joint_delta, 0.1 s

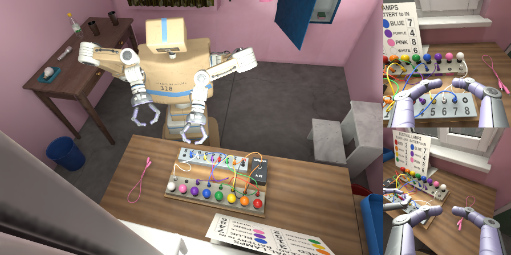R joints 154 19 -104 110 -66 2 -96, 490 -97 282, 77 19 -61, 23 -97 -2, 16, tips 0 -17 130, 0 16 131. L joints 137 18 -108 113 -61 -22 -99, 542 86 186, 81 -22 -55, -26 -97 0, 17, tips 0 17 130, 0 -16 131. Torso joints 304. Base. Camera 1097 163 1048, -60 -7 -80, 1 99 -10

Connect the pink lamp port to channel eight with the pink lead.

R444479471424478590482500t500500500i500500500 L500500500500500500500499i500500500 B500500500
